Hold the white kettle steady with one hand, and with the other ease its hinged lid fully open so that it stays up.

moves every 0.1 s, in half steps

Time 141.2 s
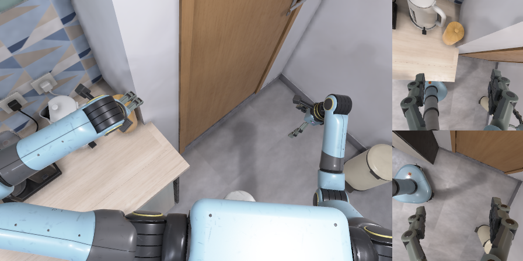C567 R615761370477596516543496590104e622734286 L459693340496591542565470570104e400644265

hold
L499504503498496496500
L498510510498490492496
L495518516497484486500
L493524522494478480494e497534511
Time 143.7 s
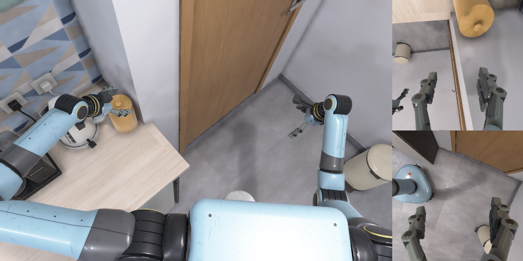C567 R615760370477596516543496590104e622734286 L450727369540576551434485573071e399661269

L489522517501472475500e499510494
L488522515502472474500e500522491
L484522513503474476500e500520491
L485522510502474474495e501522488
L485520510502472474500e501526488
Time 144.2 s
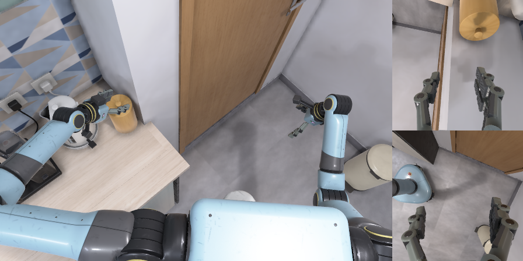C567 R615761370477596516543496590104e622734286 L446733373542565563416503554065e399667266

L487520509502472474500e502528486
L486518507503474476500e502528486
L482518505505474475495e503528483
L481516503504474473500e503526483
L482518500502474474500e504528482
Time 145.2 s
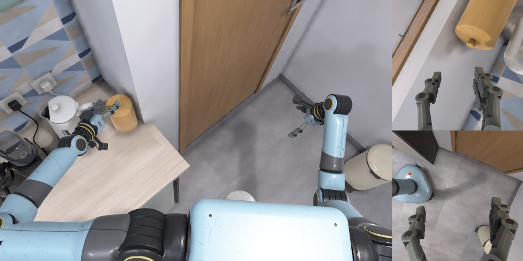C567 R615761370477596516543496590104e622734286 L436742375530540587411545510060e401684256

L477512494505474475500
L476512492505474475500
L476512492506474472500
L474514493506474472500
L474514493504476473500
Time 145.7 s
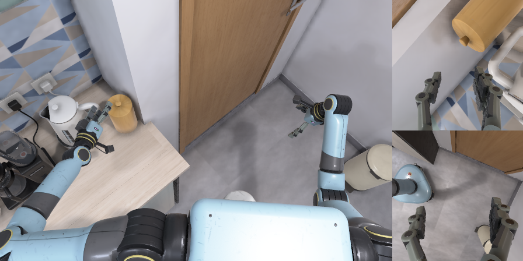C567 R615761370477596516543496590104e622734286 L429746373516530594425566492060e405692250

L476512492506476472500
L476514492506476472500
L477516494506476472500
L477516494506476472500
L478514496505476470500
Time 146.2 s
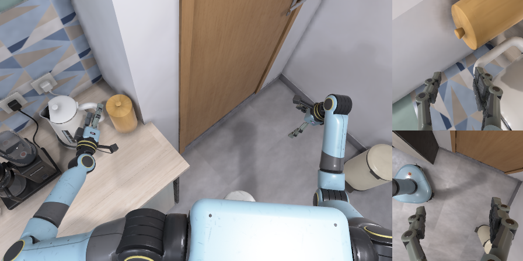C567 R615761370477596516543496590104e622734286 L423750371501522598449584482060e410702245

L478514496505476470500
L479516498506476472500
L479518498506478472500
L479518499508478471500
L479518499508478471500
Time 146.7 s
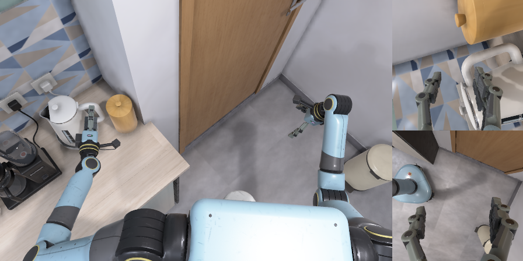C567 R615761370477596516543496590104e622734286 L416755371485518597478595480060e417712243

L480518501508478471500
L483518502508478471500
L483516502508480476500
L485512501505482479500
L489508501504488487500
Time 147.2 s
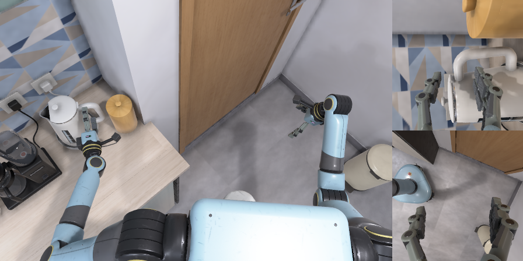C567 R615761370477596516543496590104e622734286 L412759372472516595503599484060e424720244

hold
hold
L500498500500500500500
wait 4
L497506515
L492512533500498500500
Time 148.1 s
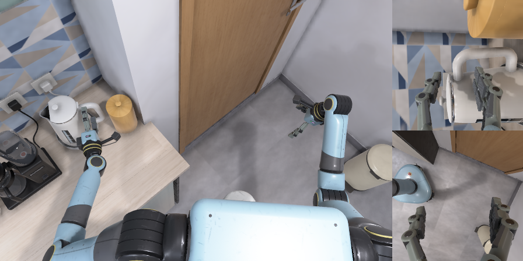C567 R615761370477596516543496590104e622734286 L411760373471516594505599485060e426722246

L490512541
L489510539500500500494
L486506534
L486504525
L491502514
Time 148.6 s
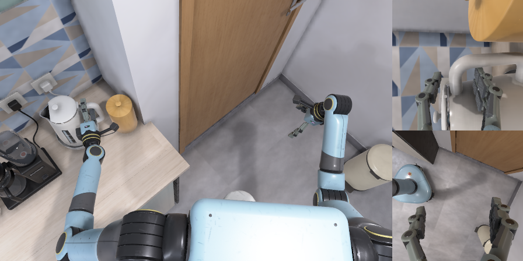C567 R615761370477596516543496590104e622734286 L408762383471515594505599485059e430726255

hold
hold
L499498498500498500460
L499498498500498500460
L499500498500500500460
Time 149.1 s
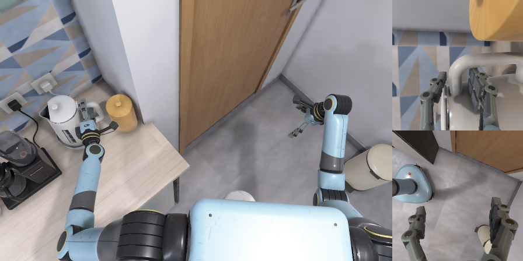C567 R615761370477596516543496590104e622734286 L407762383470515594505599485036e431727255

L500500500500500500464
hold
hold
hold
L502500499
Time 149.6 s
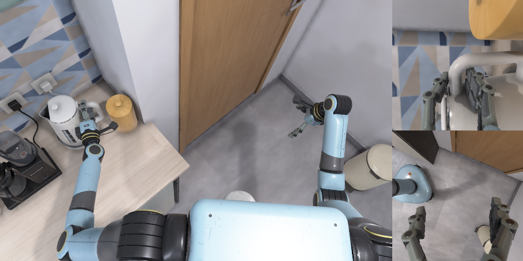C567 R614761370477596516543496590104e622734286 L407762383470515594504599485030e431727255

hold
hold
R499496507504494500500 L502496499496500502500
R499490516510486497493 L502486499494500505500
R499484525513478495500 L500458496496502506500
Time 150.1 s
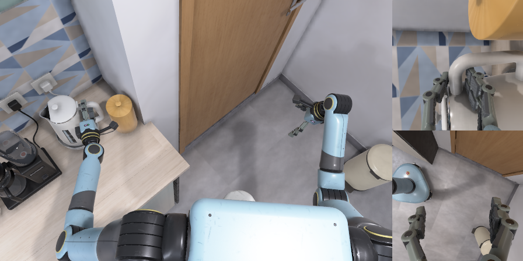C567 R614760372477596518539492592104e622733287 L407762383469518594504598483030e430726255

R499480530516474496488 L497432486501504506500
R499476530518470495500 L500438455503510510500
R501474529517468494495 L506460425502516513500
R498474528516466492500 L522478412501520511500
R498472530516466492495 L541484418503520510500
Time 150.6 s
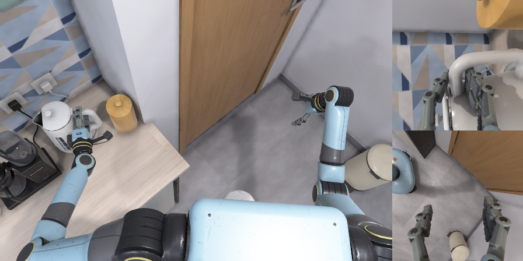C567 R613754380476594525510477597087e622730292 L408753369478519596503598481030e413706244

R498472530513468491500 L557488428505518511500
R499472530512468492495 L567488434506516508500
R498470528512466492500 L575490439505516506500
R498470526513466491495 L581490443505518506500
R498468526513466491500 L583490446505516504500
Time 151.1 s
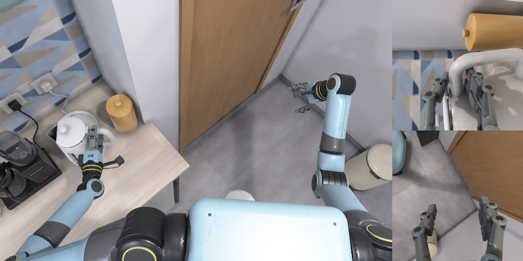C567 R612746389475593528477466591072e620725300 L426753351493517598500599483030e409696234

R498468526512466492495 L584490450503516505500
R498468526512466492500 L589488454501518506500
R496470527513468491495 L592486460501520506500
R493470526513468491500 L594486463504520507500
R492470524512466492495 L594484468504520507500
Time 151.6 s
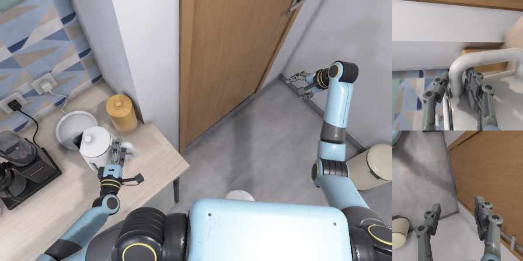C567 R610738397473592530447460575062e619719307 L450752340508517598499599483029e415700223

R491472522512466492500 L595482476502520508500
R489472523511466490495 L599480483502522508500
R487474522511466490500 L600478494504524507500
R486476521511466490496 L599482501502526508500
R483480520511466490500 L599486510504528507500
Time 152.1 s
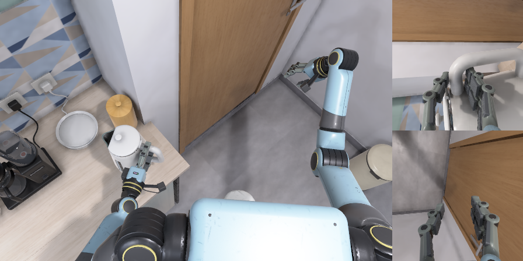C567 R607731403472591529423460549048e616712314 L475749337528518595495598483029e431713214

R481480521511466490500 L598488520505528506500
R481482521508466489500 L591492525504530507500
R479482520508466489500 L585498530504530507500
R476482519508466489500 L580504538504532507500
R476484519508466489500 L581500544504532507500
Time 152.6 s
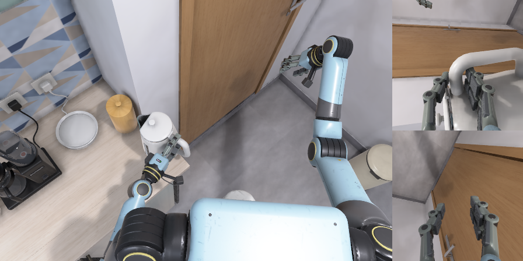C567 R601726409471592527408466518048e611705320 L500749346554515583493599487029e452731221

R478486518508466489500 L577500548505532509500
R478486518510468488500 L573498555505532509500
R475486517511466490500 L570494558505532506500
R475488517509466491500 L567496560505532506500
R478490518508466489500 L566494563506530508500
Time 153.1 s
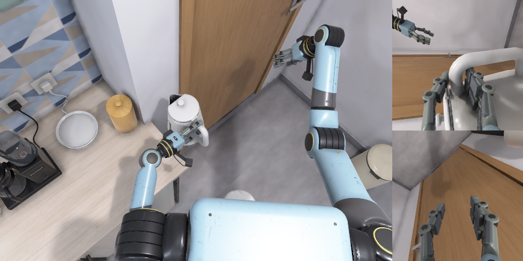C567 R594723414472593526404475485048e607697324 L520751361577514562489599491029e468743247

R478492518510466488500 L569490564506530508500
R478492518512468487500 L569488561505528506500
R480494517510468488500 L569486561507528505500
R479498515510470488500 L570484558507526505500
R482500514510472488500 L574480557506524504500
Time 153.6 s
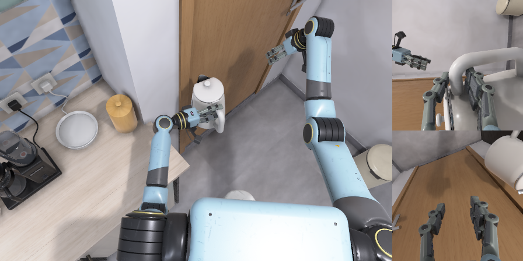C567 R588722420475593525412489454048e603689328 L539751378592515537486599495029e482742278

R486500512509476491500 L576480551506520504500
R488500508507482492500 L578478548509518504500
R495498503504490495500 L581478544509518504500
R497498499 L584478542508516503500
L587476539506512504500
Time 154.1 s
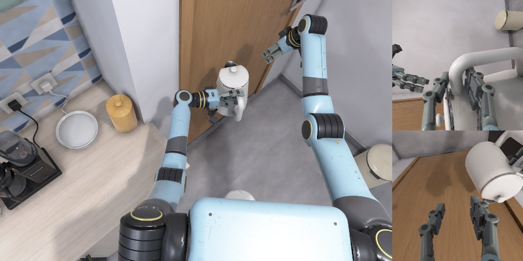C567 R585723423477594527419496442048e601686329 L560750392597515518486599498029e495730303

R500498496 L587474534506508504500
L583472527508506503500
L577472523509504500500
L568472519507502501500
L557474516506500504500
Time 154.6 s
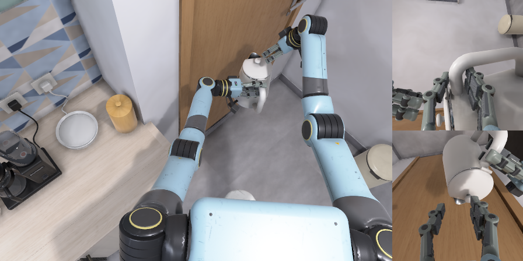C567 R586723423477594527419496442048e601686329 L581746399598514512486599499029e506713319

L543476509
L531478504
L516482501
hold
hold
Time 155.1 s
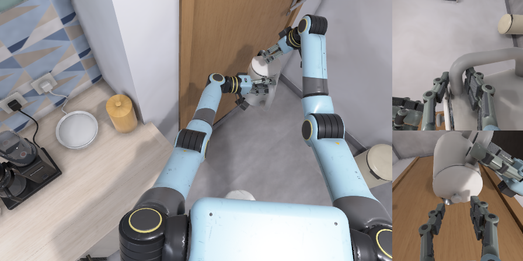C567 R586723423477594527419496442048e601686329 L588744401598516512484599498029e509706323

hold
L501490497511500499500
hold
R499496494
R498494492
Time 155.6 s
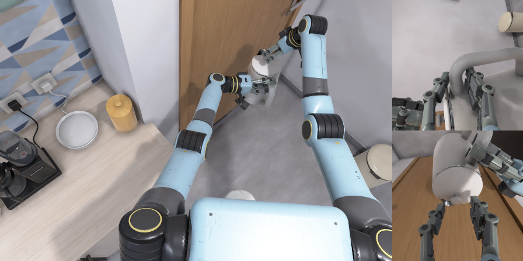C567 R586723423477594527419496442048e601686329 L588744401598516513484599500029e509707322

L501492497508500498500
hold
hold
hold
R498508505499498498497
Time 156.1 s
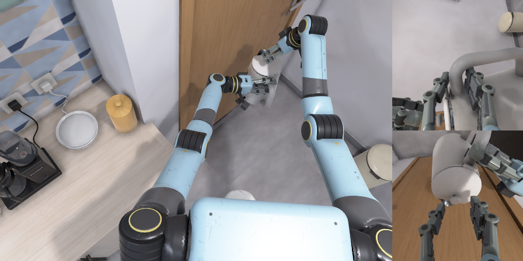C567 R585723422477594526419496442048e601687329 L588744401598516513484599500029e510707323

R497520513499498498496
R495524512499498498500
R496524509501498497500
R494522505 L498492496
R495518503
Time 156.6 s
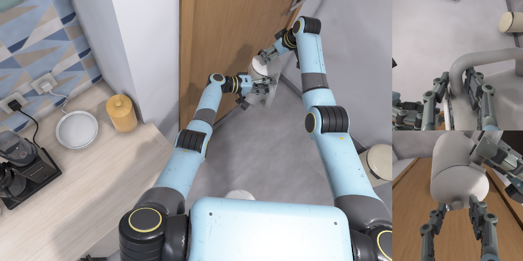C567 R584730426478594525420497440044e600678331 L588744401598516513484599501029e510707322

hold
hold
R498498496
R500498496500500500476
hold
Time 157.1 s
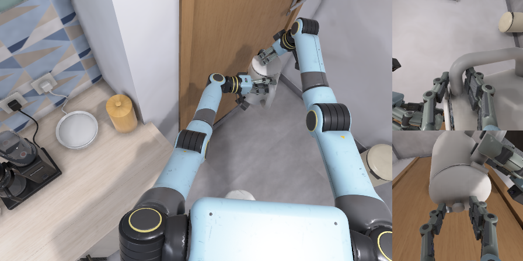C567 R584731426478594525420497440044e600676332 L588744401598516513484599501029e509707322

hold
hold
hold
hold
hold
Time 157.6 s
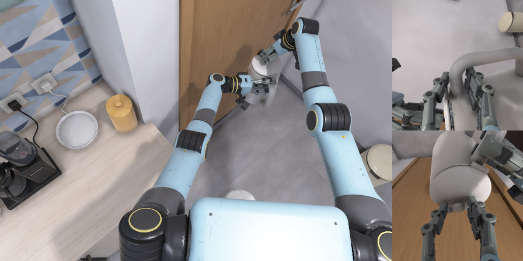C567 R584731426478594525420497440032e600676332 L588744401598516513484599501029e509707322

hold
hold
hold
R498496496500500500495
hold
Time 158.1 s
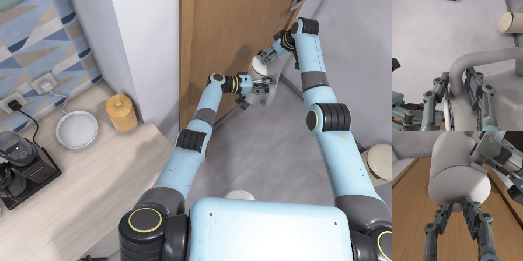C567 R584731426478594525420497440023e600675332 L588744401598516513484599500029e510707323

hold
hold
hold
hold
R500490496510500502500
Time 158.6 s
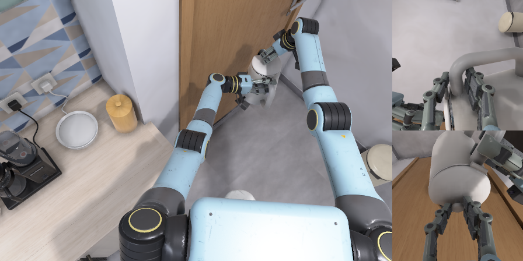C567 R584731426478594525420497440023e600675332 L588744401598516513484599500029e509707323

R501482493517500503500
R502476486524500503500
R501470484529498503500 L498494496508500498500
R500468478531498504500
R502468477532500506500
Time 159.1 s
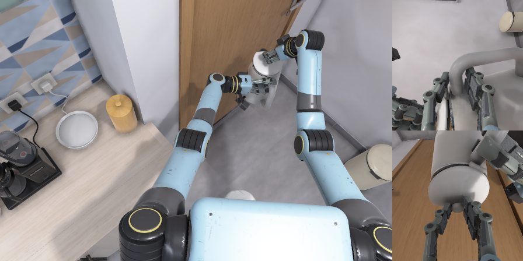C567 R584725423475585545420508440023e599702321 L588744401598515512484599502029e509706323

R502472474532500506500
R503474471531498504500
R504476469533498503500
R503478467533500503500
R505482466531500504500
